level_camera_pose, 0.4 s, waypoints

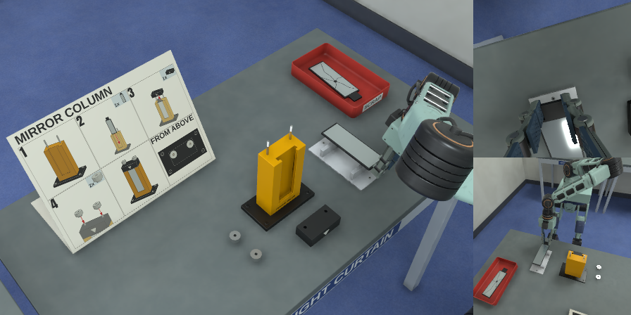R 346 1049 892, -15 97 17, -76 0 -65, 29. Base. Camera 1128, 0 75 66, 100 0 0
R586762473485597517424500435029 B500500500

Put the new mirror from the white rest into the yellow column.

R581733476470589534409484462000
